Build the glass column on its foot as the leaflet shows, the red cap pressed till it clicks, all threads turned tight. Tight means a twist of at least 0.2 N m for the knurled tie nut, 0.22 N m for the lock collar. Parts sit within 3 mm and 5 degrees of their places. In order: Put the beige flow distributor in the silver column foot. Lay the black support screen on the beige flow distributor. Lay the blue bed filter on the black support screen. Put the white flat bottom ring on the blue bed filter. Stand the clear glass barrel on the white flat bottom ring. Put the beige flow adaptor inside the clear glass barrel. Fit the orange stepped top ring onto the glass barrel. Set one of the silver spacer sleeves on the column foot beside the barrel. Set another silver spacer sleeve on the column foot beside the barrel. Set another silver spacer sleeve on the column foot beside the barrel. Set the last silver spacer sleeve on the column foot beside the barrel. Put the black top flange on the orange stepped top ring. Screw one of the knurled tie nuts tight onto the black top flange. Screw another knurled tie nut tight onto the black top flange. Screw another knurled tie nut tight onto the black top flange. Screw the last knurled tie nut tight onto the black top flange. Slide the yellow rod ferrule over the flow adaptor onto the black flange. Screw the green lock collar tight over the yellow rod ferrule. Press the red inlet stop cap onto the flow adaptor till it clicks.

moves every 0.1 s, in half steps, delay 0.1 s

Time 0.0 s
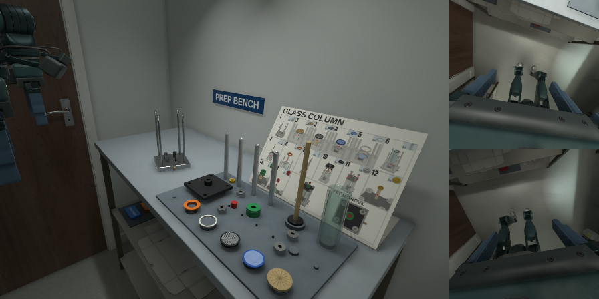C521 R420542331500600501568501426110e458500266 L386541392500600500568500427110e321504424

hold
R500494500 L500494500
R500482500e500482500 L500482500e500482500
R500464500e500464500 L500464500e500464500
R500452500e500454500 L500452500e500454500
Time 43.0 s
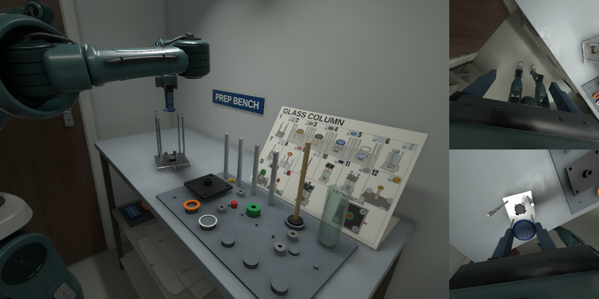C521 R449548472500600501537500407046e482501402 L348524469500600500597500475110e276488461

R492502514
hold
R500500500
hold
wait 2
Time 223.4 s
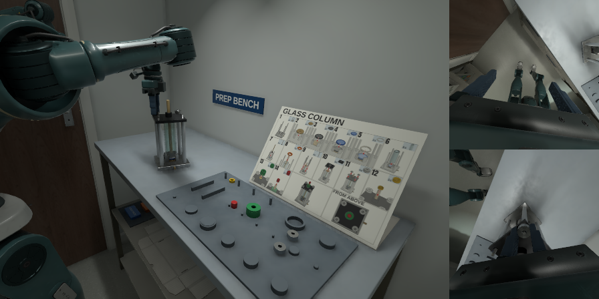C521 R433554481499600501508499600024e471495415 L348524469500600500597500475110e276488461

hold
hold
R502496500
R502486500
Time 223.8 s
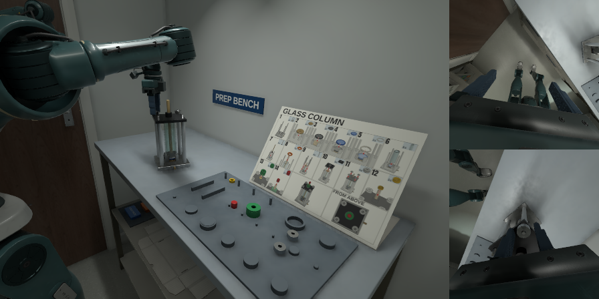C521 R433553481499600501509499600040e470495415 L348524469500600500597500475110e276488461

R502470498
R504448494
R515434481500496500503
R539434461500488500500
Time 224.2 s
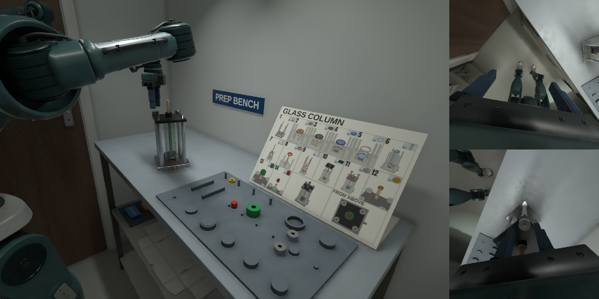C521 R434545480499600501508499600040e471492414 L348524469500600500597500475110e276488461

R558448440500480500500
R570466428500478500500
R574488424500478500500
R575510421500476500500e549516410
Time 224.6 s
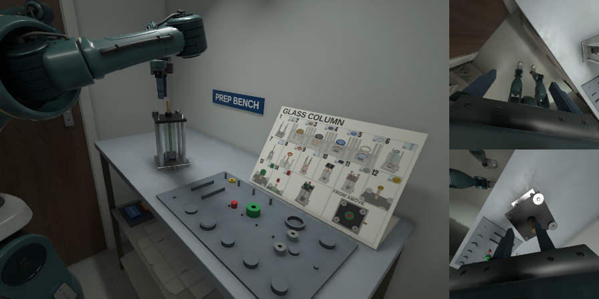C521 R446535467499600501495499600043e479489402 L348524469500600500597500475110e276488461

R574526424498476500500
R570536426498478500500
R570542428500478500500
R570544428500478500500
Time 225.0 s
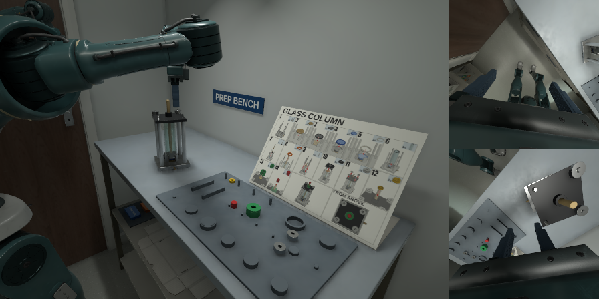C521 R462541451499600501478499598043e488494383 L348524469500600499597500475110e276488461

R570544428500478498500
R570544426498476498500
R572542426498476500500
R570542428500478500500
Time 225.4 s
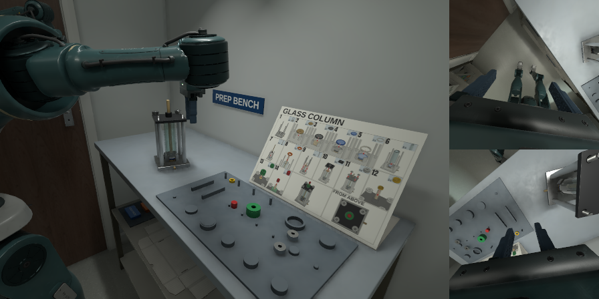C521 R477550436500600501462499592043e492503364 L348524469500600499597500475110e276488461

R570544428500478500500
R570544428500478500500
R572544426500476500500
R570542428500476498500
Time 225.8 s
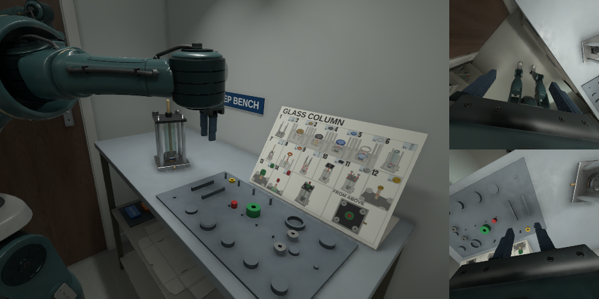C521 R492560421500600501447499585043e491509346 L348524469500600499597500475110e276488461

R570544428498476498500e478524441
R570544428500478500500e478526447
R570542428500478500500
R570542426500478500500
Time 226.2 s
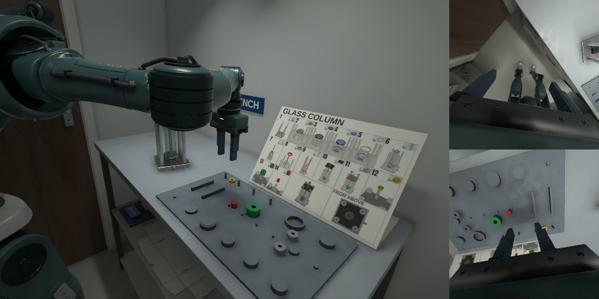C521 R507569405500600501434499575043e486514333 L348524469500600500597500475110e276488461

R570542428500476498500
R572544428500476498500
R570544428500476500500e487506478
R570544428500476500500e489510484
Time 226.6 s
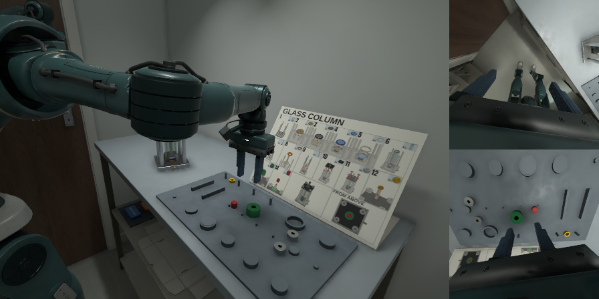C521 R523578389500600501422500563043e483516325 L348524469500600500597500475110e276488461

R570544428500478498500e498508496
R572542428500478498500e500500500
R566540432500478500500e504500508
R556534442500480500500e508502514
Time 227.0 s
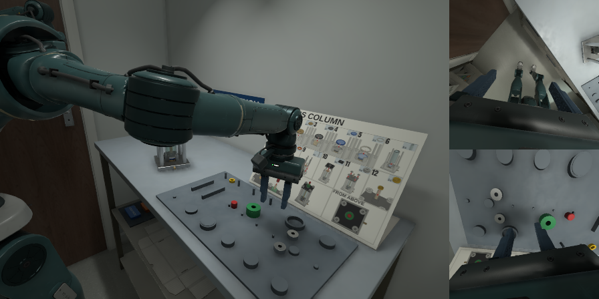C521 R537587374500600501413500549043e482517324 L348524469500600500597500475110e276488461

R547528454500484498500e506502514
R533520467500488498500
R519512479
R508506490
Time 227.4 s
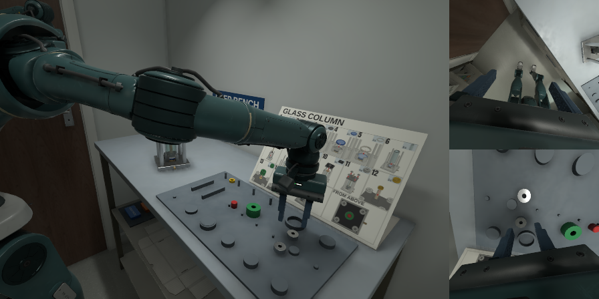C521 R546592365501600501408500540043e483517327 L348524469500600500597500475110e276488461

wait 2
R500500500
hold
R500508500
R500516500
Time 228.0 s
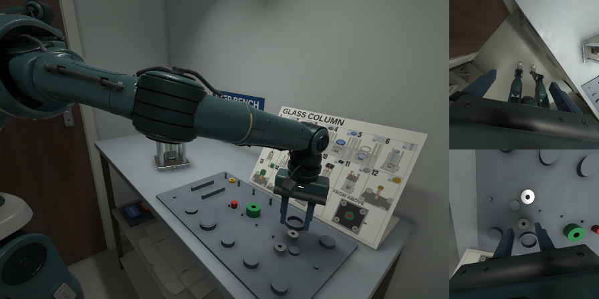C521 R547593364501600501408501540043e483517327 L348524469500600500597500475110e276488461

R500528498
R500536498500498500500
R500534500
R500526502
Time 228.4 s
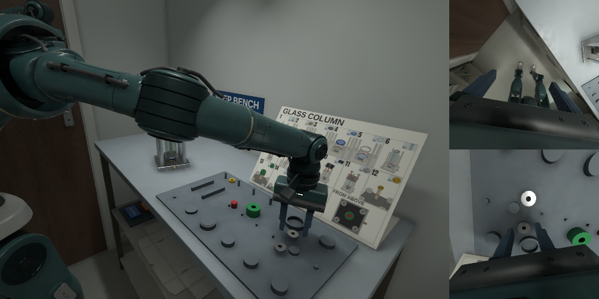C521 R547598364501600501408501539043e484517329 L348524469500600500597500475110e276488461

R500514500
hold
R500500500
R500500500500500500460
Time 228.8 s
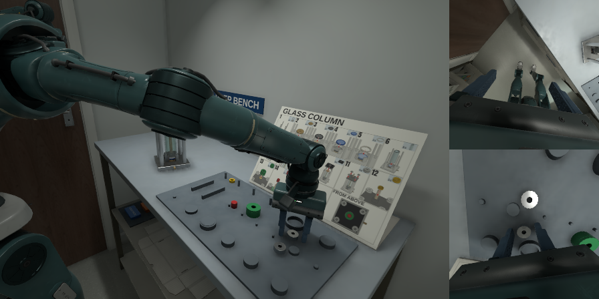C521 R547602364501600501408501539043e485517331 L348524469500600500597500475110e276488461

R500500500500500500460
R500500500500500500463
hold
hold
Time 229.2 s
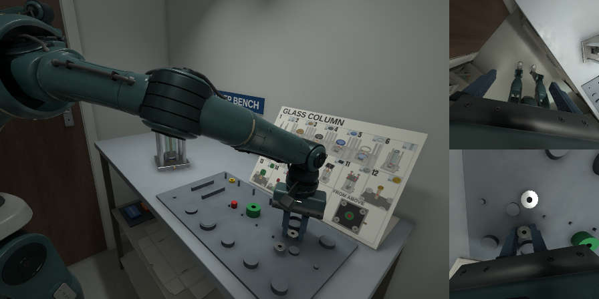C521 R547602364501600501408501539026e485517331 L348524469500600500597500475110e276488461

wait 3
R500502500
hold
hold
R500492500
R498478502
R492456508
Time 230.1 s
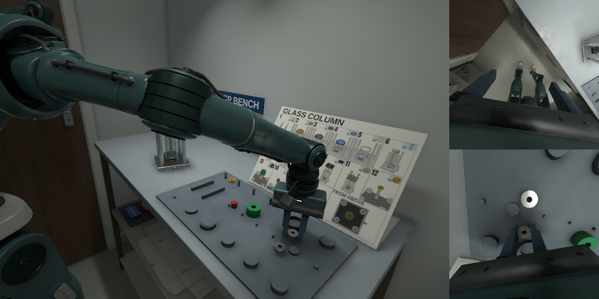C521 R547601364501600501408501539025e485517330 L348524469500600500597500475110e276488461

R485440519500496500500
R467440541500488500500
R448450566498480500500
R439458580498476500500e498500496
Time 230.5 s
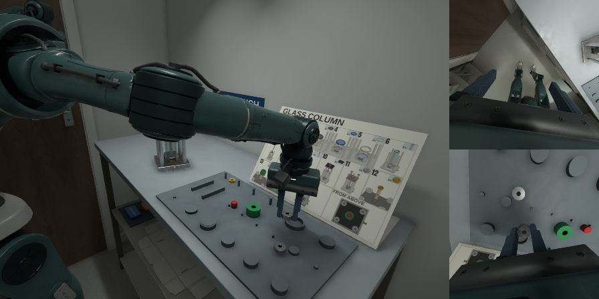C521 R542589370501600501406501534025e483516326 L348524469500600500597500475110e276488461

R435460582500474502500
R435462582502474502500
R435464582500474502500
R435462582500474500500
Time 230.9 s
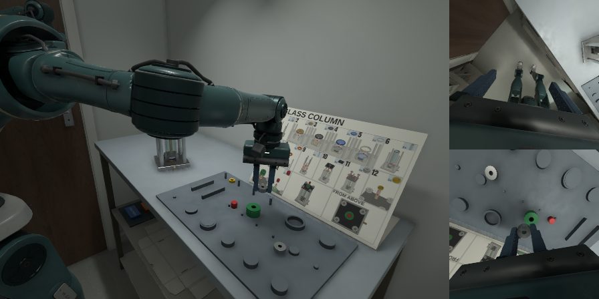C521 R528581387501600501401501515025e483515326 L348524469500600500597500475110e276488461

R437462582500476500500
R437462580500476502500
R437462580500474502500
R435462582502474500500
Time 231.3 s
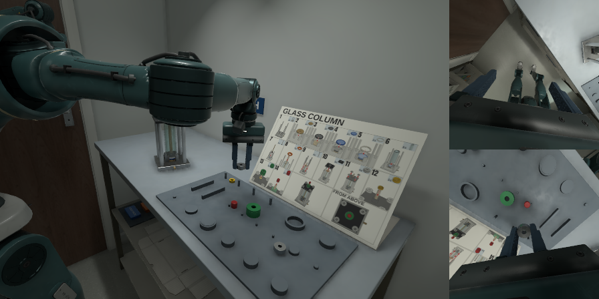C521 R514573405500600500400500497025e486513333 L348524469500600500597500475110e276488461

R435462582500476500500
R437462582500476500500
R437462582500474502500
R437462582502474502500
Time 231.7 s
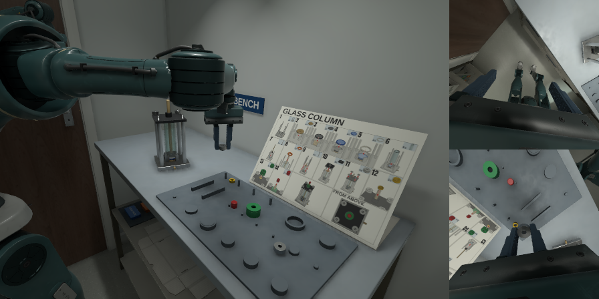C521 R500565422501600501402501479025e490510345 L348524469500600500597500475110e276488461

R435462582502476500500
R437462580500476500500e503470580
R437460580500474500500
R439460580500474500500
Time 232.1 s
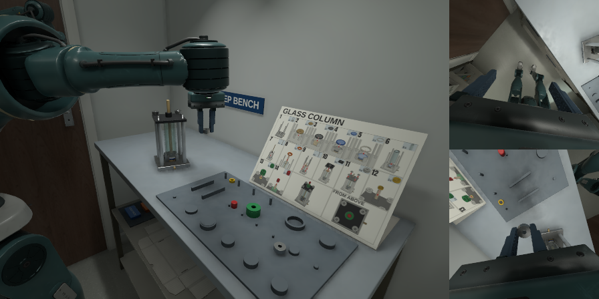C521 R486557439500600501408500461025e492505361 L348524469500600500597500475110e276488461

R435464580500476500500
R435464582500476500500
R439464580502476500500
R444474572502478502500e473472577
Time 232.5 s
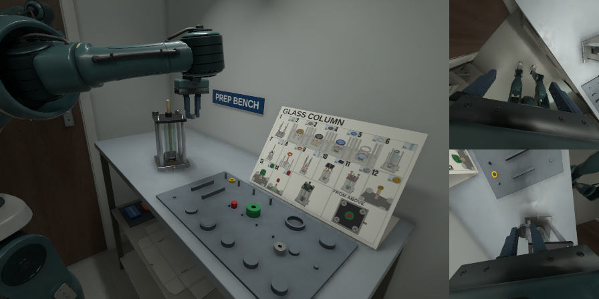C521 R472549457500600501417500445025e490499380 L348524469500600500597500475110e276488461

R452486562502482502500e474480563
R465496543500486500500
R479504525500492500500
R490504510
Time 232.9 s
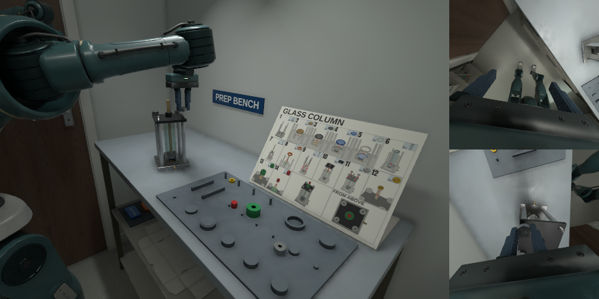C521 R463547468500600500424500435025e485495394 L348524469500600500597500475110e276488461

R498502504
hold
hold
hold
R500504498
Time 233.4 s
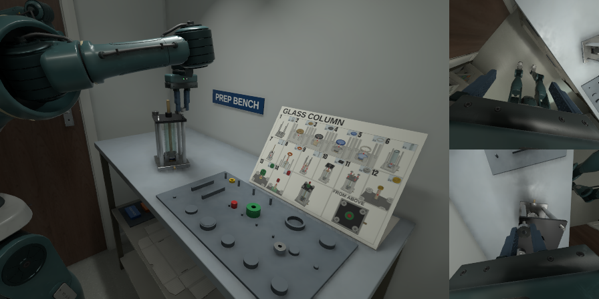C521 R462547469499600501424500435025e484495395 L348524469500600500597500475110e276488461

R500510498
R500512498
R500512500
R500510500
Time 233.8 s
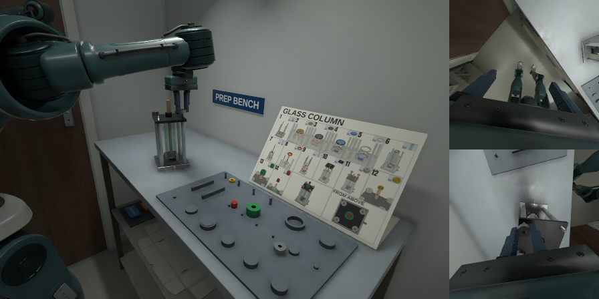C521 R462549469499600501424500435025e484496395 L348524469500600500597500475110e276488461

R500510500
R502510500
R502510500
R500510500
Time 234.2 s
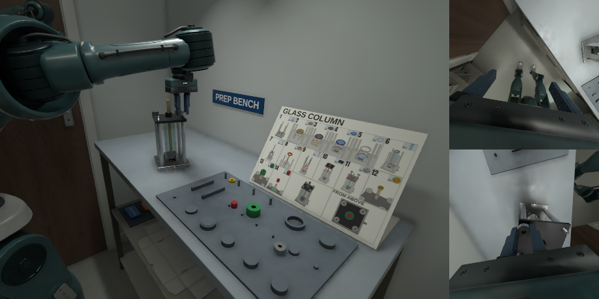C521 R463551469499600501424500435024e484497395 L348524469500600500597500475110e276488461

R500510500
R500508500
hold
hold
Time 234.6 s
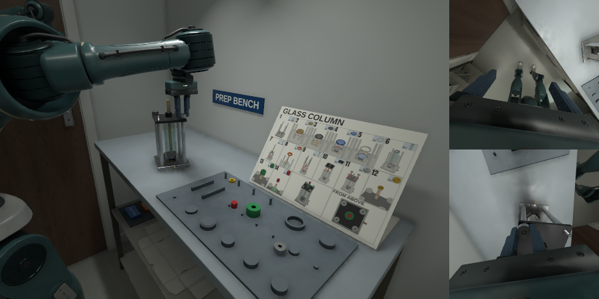C521 R462553469499600501424500435024e484498395 L348524469500600500597500475110e276488461

hold
R500502502500506500500
R500502502500544500500
R500502500500586500500
R500502500500606500500
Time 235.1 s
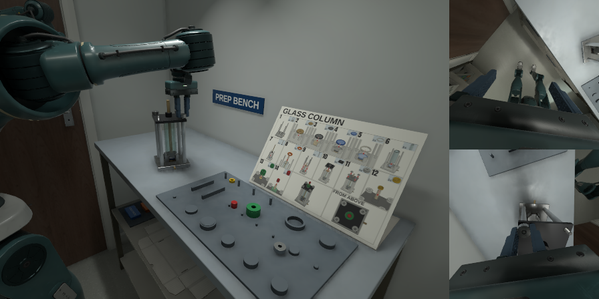C521 R462553469499600501417500445024e484498395 L348524469500600500597500475110e276488461

R500502500500610500500e498492502
R500502500500610500500
R498502500498612500500
R498502500498612502500
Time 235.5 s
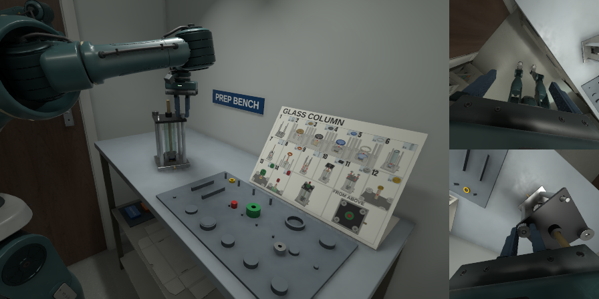C521 R463553469500600502402499520024e484497395 L348524469500600500597500475110e276488461

R498502500500612502500e498492502
R498502500500610500500
R498502500500612500500
R498502502500612502500
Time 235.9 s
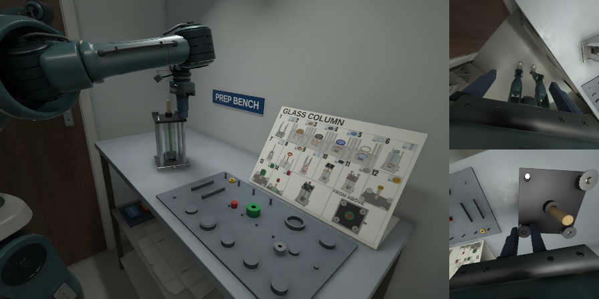C521 R463553468500600501447499585024e484495395 L348524469500600500597500475110e276488461

R496502502500612502500
R496502502500610500500e496490504
R496502502500610502500
R496502502500612502500
